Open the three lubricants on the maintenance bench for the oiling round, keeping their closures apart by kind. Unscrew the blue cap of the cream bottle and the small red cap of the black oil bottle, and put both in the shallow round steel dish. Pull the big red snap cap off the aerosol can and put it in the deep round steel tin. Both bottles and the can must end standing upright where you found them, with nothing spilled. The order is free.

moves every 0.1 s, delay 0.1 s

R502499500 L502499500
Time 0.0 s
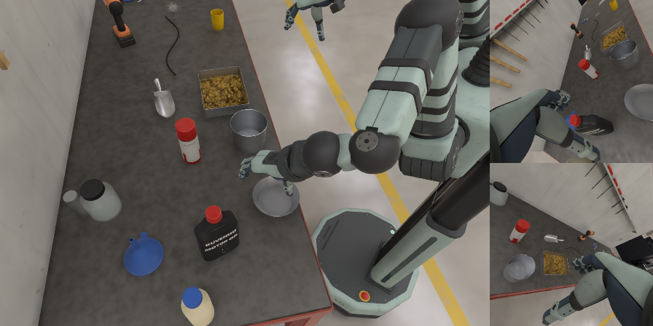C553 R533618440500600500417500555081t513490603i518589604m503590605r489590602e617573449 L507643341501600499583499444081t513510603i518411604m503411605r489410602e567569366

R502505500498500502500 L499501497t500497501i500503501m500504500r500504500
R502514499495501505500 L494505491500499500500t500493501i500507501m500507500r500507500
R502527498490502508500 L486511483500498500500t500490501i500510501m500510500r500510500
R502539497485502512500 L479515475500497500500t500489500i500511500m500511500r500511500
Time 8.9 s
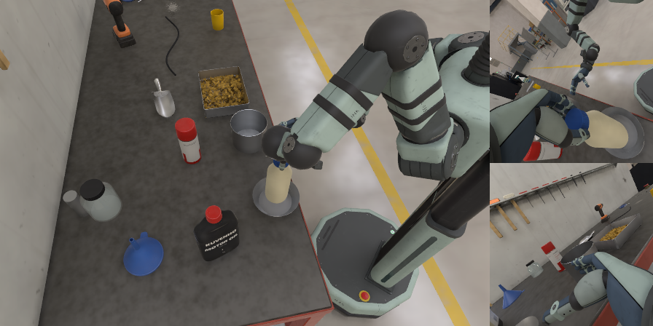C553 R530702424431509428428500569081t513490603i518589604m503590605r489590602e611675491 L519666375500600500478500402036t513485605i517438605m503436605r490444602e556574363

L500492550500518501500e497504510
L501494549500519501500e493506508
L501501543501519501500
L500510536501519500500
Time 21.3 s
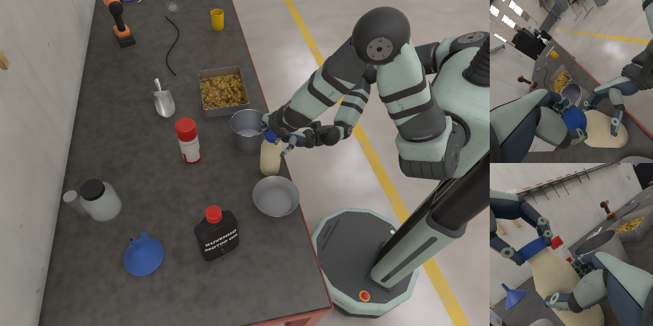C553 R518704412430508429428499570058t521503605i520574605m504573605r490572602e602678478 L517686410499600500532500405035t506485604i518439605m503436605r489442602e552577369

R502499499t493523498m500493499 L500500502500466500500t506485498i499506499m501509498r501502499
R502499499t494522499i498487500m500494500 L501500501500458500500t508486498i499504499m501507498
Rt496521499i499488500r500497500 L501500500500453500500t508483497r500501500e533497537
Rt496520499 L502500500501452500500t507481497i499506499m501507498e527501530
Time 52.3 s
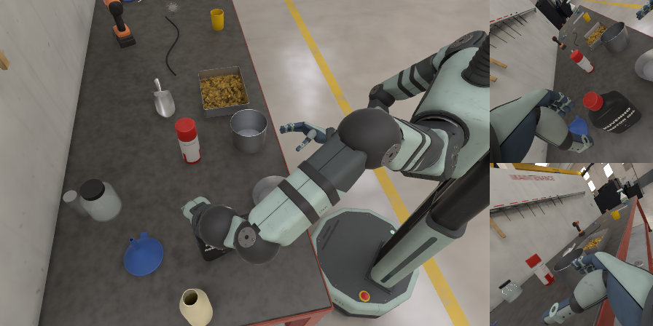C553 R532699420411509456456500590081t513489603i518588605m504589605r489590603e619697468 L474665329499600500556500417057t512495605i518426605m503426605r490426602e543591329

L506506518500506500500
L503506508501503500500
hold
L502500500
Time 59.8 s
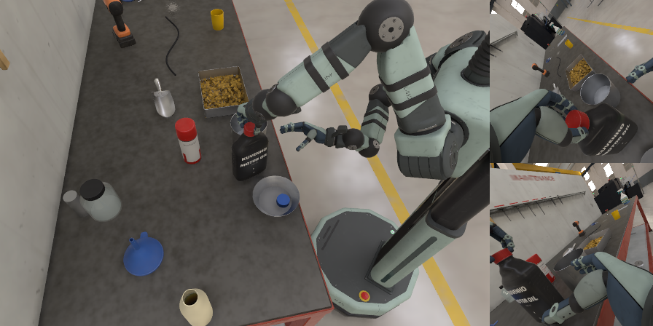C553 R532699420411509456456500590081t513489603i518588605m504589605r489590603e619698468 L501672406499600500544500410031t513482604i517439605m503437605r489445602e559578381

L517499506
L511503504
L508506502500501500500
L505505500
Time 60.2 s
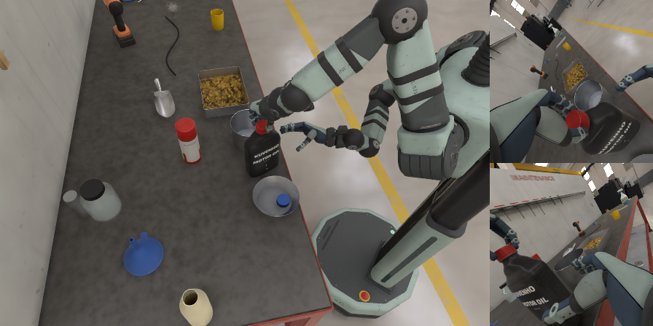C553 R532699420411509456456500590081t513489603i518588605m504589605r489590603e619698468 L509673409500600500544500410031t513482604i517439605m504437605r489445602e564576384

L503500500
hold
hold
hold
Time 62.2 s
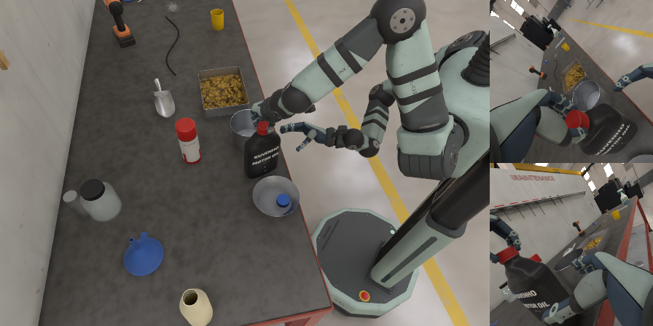C553 R532699420411509456456500590081t513489603i518588605m504589605r489590603e619698468 L510674409500600500543500410031t512482604i518440605m503437605r490444602e563577385

R488493494e500504490 L502499500500501500500t500490498i500506499m500503499
R480492491e499505483 L501501500500505500500t500501500i500499500m500499500r500499500
R475494488e493502481 L501502499500512500500
R473497487e487498481 L501502498500520500500i500499500m500499500r500499500
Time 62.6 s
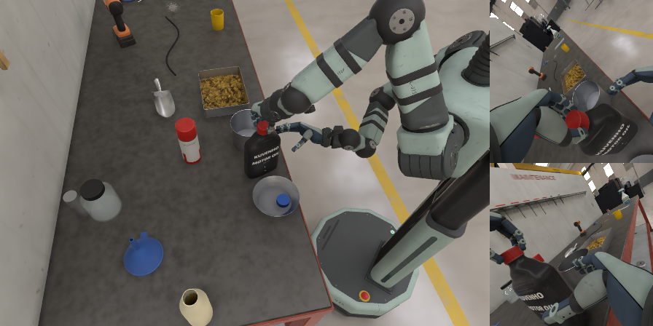C553 R527697418411509456456500590081t513489603i518588605m504589605r489590603e619699464 L509675409500600500541500409033t512483605i518439606m503436605r489444602e562577384

R475499488 L501501498499527500500t499500500m500499500r500498500
R479499490 L501501498499532500500t499502500i500498500m500497500r500497500
R486499493 L501500498500533500500t499507500i500495500m500494500r500491500
R494499496 L502499498500534500500t500510499i500491499m500491500r500487500
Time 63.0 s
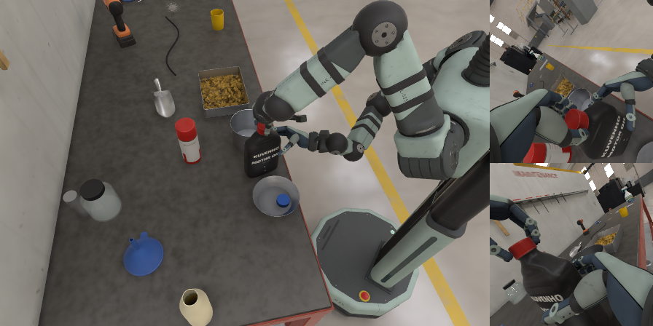C553 R516696413411509456456500590081t513489603i518588605m504589605r489590603e613698456 L509675409500600500506500400037t512485605i518436606m503434605r489442602e554580379

L502498499499534500500t500510500i500488499m501490500r500486500
L502498499499535500500t501506500i500493499
R502499501 L502499499500534500500i500498500m500497500e478518490
L502500499500532500500m500501500e479517486
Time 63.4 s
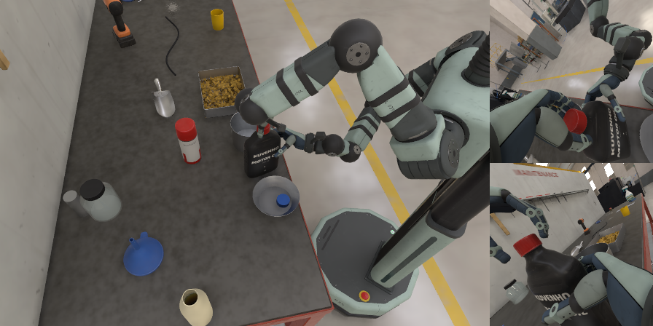C553 R514696412411509456456500590081t513489603i518588605m504589605r489590603e612697455 L509675408500600500451500413059t512495605i518424605m504423605r489427602e542588375

L501499499500529500500m500502500
L501499499499523500500i500501500m500503500e486514492
L502499499499516500500
L502499500500509500500
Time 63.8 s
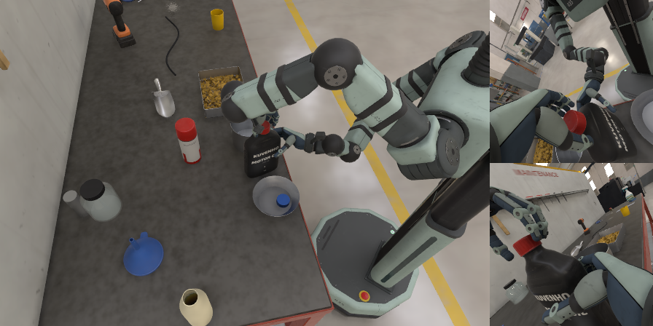C553 R513696412411509456456500590081t513489603i518588605m504589605r489590603e612697455 L509675408500600500424500435057t513495605i518426605m503425605r489426602e538592372

hold
hold
hold
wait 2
L503499500
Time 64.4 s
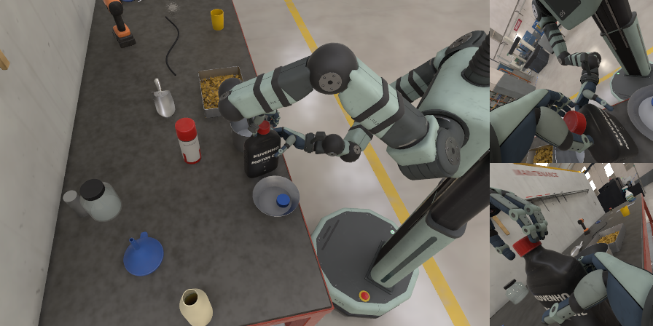C553 R514696412411509456456500590081t513489603i518588605m504589605r489590603e612697455 L509675408500600500419500441057t513495605i518426605m503426605r489426602e536594371

hold
hold
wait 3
Rt499507502i500498501m500498500r500498500 L500500503t500498500i500503500m500502500r500502500
Rt499510502i500495501m500495500r500495500 L498500504t500495500i500506500m500505500r500505500
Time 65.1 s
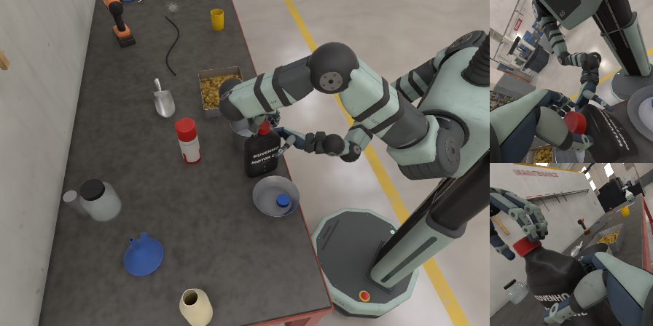C553 R514696412411509456456500590081t513489603i518588605m504589605r489590603e612697455 L509675408500600500419500441057t513495605i518426605m503426605r489426602e536594371

Lm500505500
Rt500506500i500496500m500495500r500496499 Lt500495500i500506500m500505500r500505500
Rt500503500i500496500m500495500r500496499 Lt500496500i500505500m500505500r500505500
Rt500503500m500495500r500496500 Lt500496500i500505500m500505500r500505500
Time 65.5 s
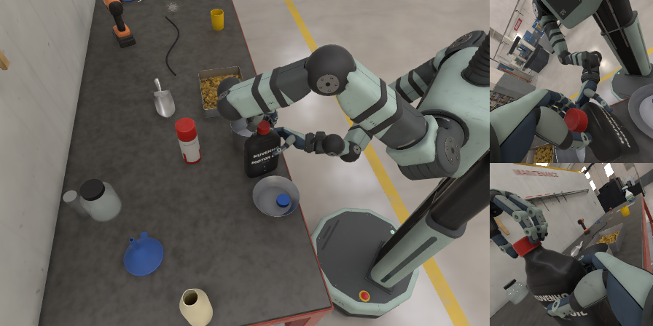C553 R514696412411509456456500590072t512499605i518582606m504585605r489585602e612697455 L508675408500600500419500441047t513491605i518432605m503431605r489431602e536595371

Rt500504500i500496500m500495500r500495500 Lt500496500i500505500m500505500r500505500
Ri500497500m500495500r500494500 Lt500496500i500505500m500500499r500505500
Rt500503500i500497500m500495500 Lt500496500i500499500m500499500r500505500
Rt500504500i500497500m500495500r500495500 Lt500496500r500505500
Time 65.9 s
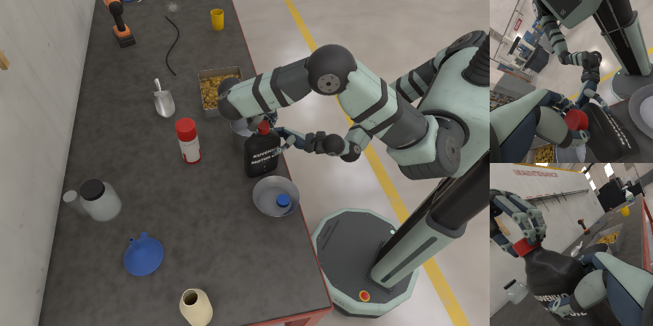C553 R514696412411509456456500590063t513503605i518578606m504578605r490579602e612697455 L508675409500600500419500441038t513486605i518437605m503435606r489437602e536595371

R501499500i500497500m500495500r500494500 Lt500496500r500505500
Rt500503500i500497500m500495500 Lt500496500r500505500
Rt500503500i500497500m499500500r500495500 Lt500496500r500503500
Rt500503500i500497500r500500501 Lt500495499i500503500m500502499r500497500
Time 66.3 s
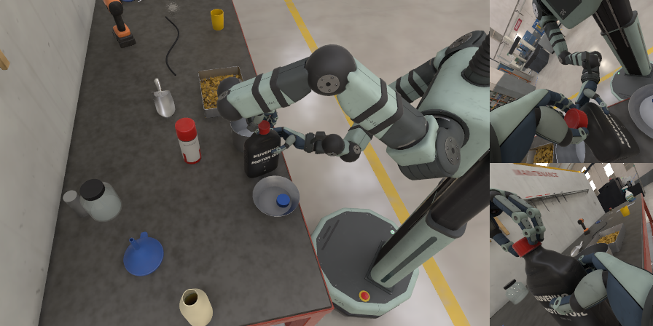C553 R514696412411509456456500590055t513506605i517574606m504573605r490573602e612697455 L508675408500600500419500441036t513482605i518435605m503433606r489443603e536595371

Rt500499500i500496500m500501500 Lt501483496i499510499m500506499
Rt500506500i500497500m500497500r500499500 Lt502472490i499516497m500509498r500498499
Rt501521497i500489499m500492499r500497499 Lt502475491
R502499499t503535492i500481498m500488498r500496499 Lt502474491i500516496m500510498r500504499
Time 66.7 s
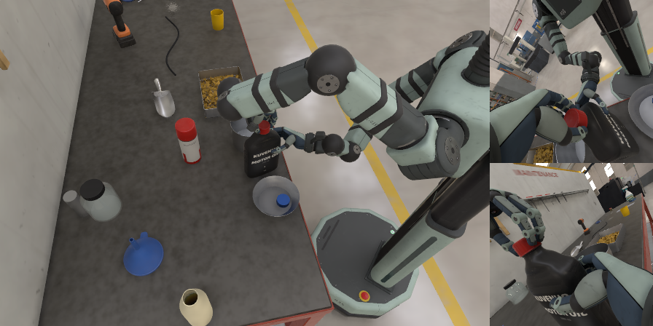C553 R513696412411509456456500590054t512507605i517573606m503574605r490573603e612697455 L508675408500600500419500441032t513480604i518436605m503434605r489440602e536595371

Rt503537490i500478497m500488498r500494500 Lt503472489i500518495m501512497
Rt503538489i499476497m501485498 Lt503468487i499520495m501513497r501504499
Ri499476496r500493500 Lt503469487i499519495m501512497
Lt502474491i499515497m500510498
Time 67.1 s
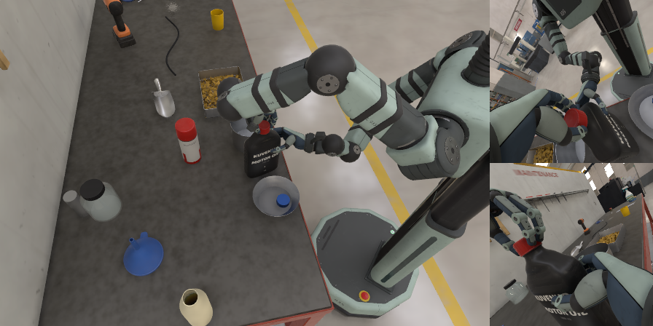C553 R514696412411509456456500590051t513510605i518573605m503573605r489573602e612697455 L508675408500600500419500441031t513480604i518437605m503434605r489442602e536595371

R502500500m500485497 L502499501500497501500r500502500
R502502500 L502499501500492501500
L502499501500487500500t503472490i499516496
L502499501500483500500t504469487i498518495m500512497r500503499
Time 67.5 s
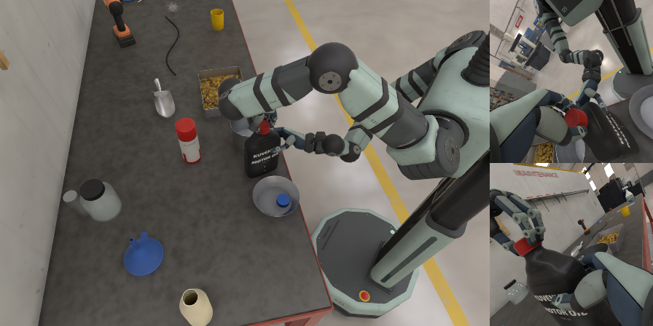C553 R514696412411508456456500590051t513510605i517572605m503573605r489573602e612697455 L508675409500600500422500437031t512480604i519437605m503434606r490442602e537593372

R502502499 L502499501500481500500t505466485i498519494m500513496r500505499
L502499501500481500500t506464484i498519494m500514496
L501499501501481500500t509465484
L500499501501480501500t511464484
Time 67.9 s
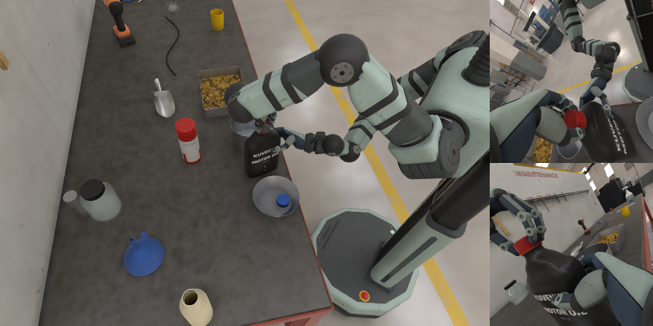C553 R513696412411508456456500590050t514510605i517573605m503573605r489573602e612697455 L509675409500600500442500418030t507480604i519440605m503434605r489440602e541588371

L500499501500480501500
L500499501500480500500t515464483i498515495r501508498
L500499501500479500500
L499499501500479500500t517464483i498515496
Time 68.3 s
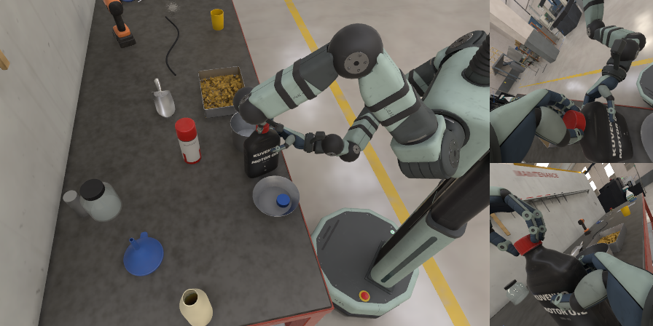C553 R513696412411508456455500590050t514510605i517573605m503573605r489573602e612697455 L509675409500600500462500408029t505479604i519441604m504434605r489439603e545584371

Rt500537488i500475496 L499499501500480501500
L500499501500483501500t510465483i498518495
R502502500 L501499501500488500500t500473489i498518495m500510497r500497501
Lt496477492i499516496m501508498r500494501
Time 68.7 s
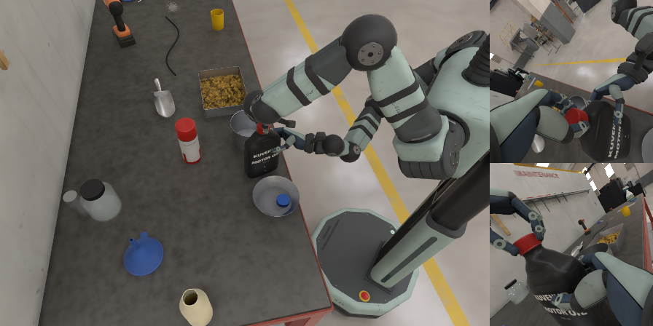C553 R514697412411508456456499590051t513510605i518573605m503573605r489573602e612697455 L509675409500600500488500401028t522477604i518437605m503436605r489446601e549581372

Lt495477492
L501499500t495475491r501500500
Lt495471488i500518495m501509498r500505499
L501499500500492500500r500505499
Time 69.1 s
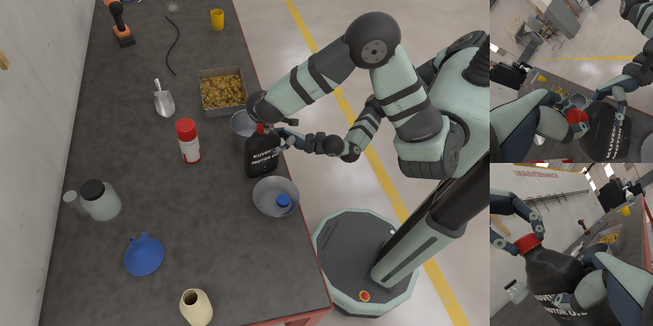C553 R514697412411508456456500590051t513510605i518573605m503573605r489573602e612697455 L509675409500600500493500400029t520478604i517437605m503436605r490441602e550580372

L501499501501479500500t494475491i500516496m501508498r500502499
L501499502501466500500t494482494i499511497m501506498r500499500
L500499502500457500500t493486496i499509498
L499499502500452500500m501506498r500501500
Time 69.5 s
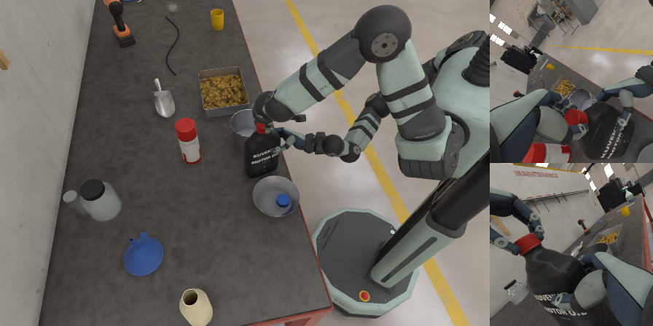C553 R514697412411508456456500590051t514510605i518573605m503573605r489573602e612697455 L509675409501600501520500402030t516479604i518438605m503435606r489442602e555577373

L498499501500450501500t497484496i499508499
L498499500500450501500e540497531
L497500500500450501500e531497518
L497500499500451501500t499482495i500506499m500505499e517498507
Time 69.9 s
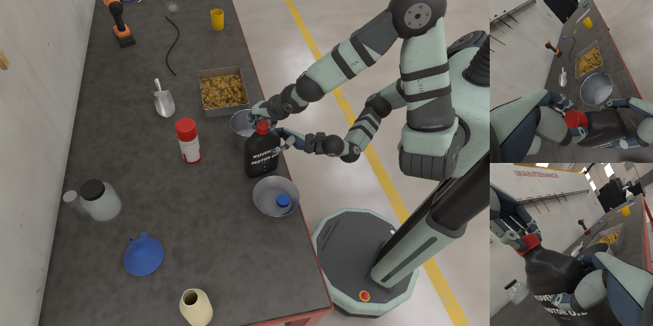C553 R514697411411508456456500590051t513509605i518572605m503572605r490572602e612697455 L509675410501600500583500444032t513481605i518439605m504436605r489442602e574573386

L496499498500450501500e504501504
L497499498500453501500e492504504
L497499498500458501500e484507504
L498499498500470501500e484507503
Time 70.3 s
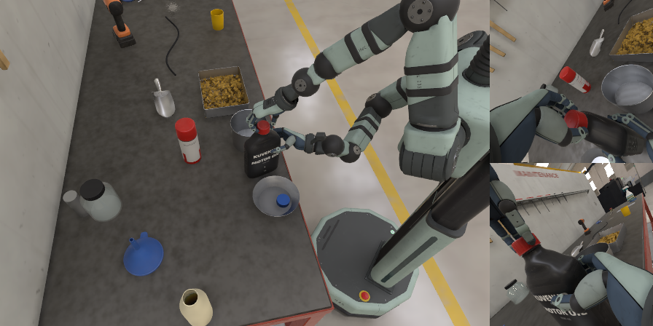C553 R514696411411508456456500590051t513509605i518572605m503572605r490572602e612697455 L508675411500600500600500500032t513482604i518439605m504436605r489442602e575573387

L499499498500485501500
L500500497500495500500
hold
hold
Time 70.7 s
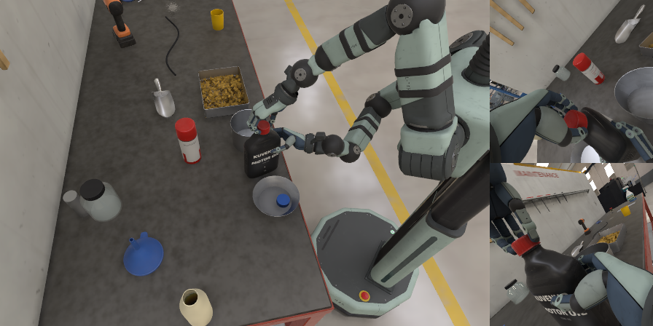C553 R514696411411508456455500590051t513509605i518572605m503572605r490572602e612697455 L508675411500600501596500527032t512482604i518440605m504436605r489442602e571575387

L501500500500500500500
hold
hold
L500499498
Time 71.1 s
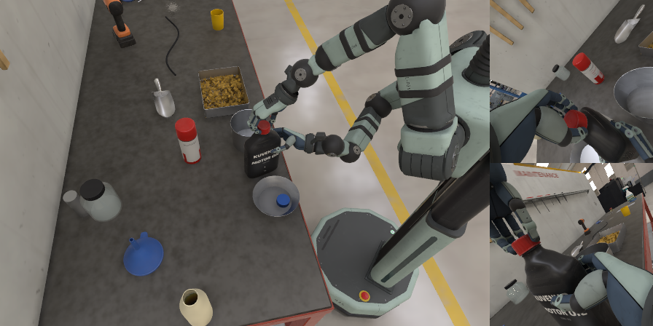C553 R514697411411508456456500590051t513509605i518572605m503572605r490572602e612697455 L508675411500600501596500527031t512481604i518439605m504435605r489442602e571575387

L501499499
hold
Lt501481495r501501500
hold
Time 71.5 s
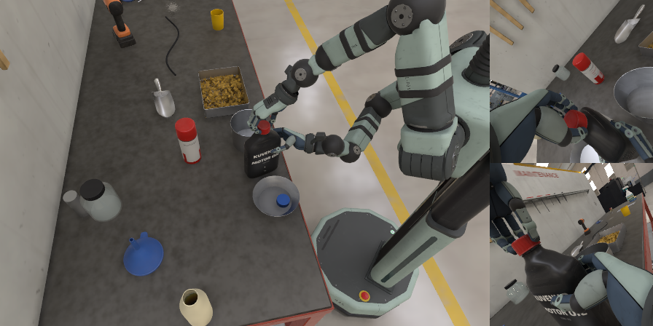C553 R514697411411508456456500590051t513509605i518572605m503572605r490572602e612697455 L508675411500600501596500527031t512481604i518439605m504435605r489442602e571575387

Rt500538488r501494500
Lt501491498i499503499m500502499r500501500
Lt499500500i500501500m500501500r499500500
Lt500501500i500499500m500499500
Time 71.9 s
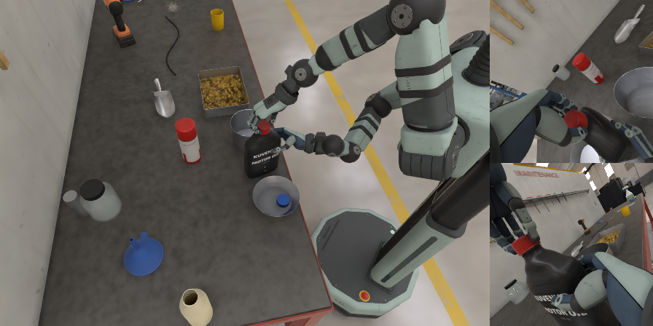C553 R514697411411508456456500590051t513509605i518572605m503572605r490572602e612697455 L508675411500600501596500527032t512481604i518439605m504435605r490442602e571575387

Lr500499500
L501500500t500500499i500499500m500499500r500498500
Li500498500m500498500
Lt500504500i500495500m500495500r500494500
Lt500510500i500492500m500492500r500489500
Lt500511500m500495500
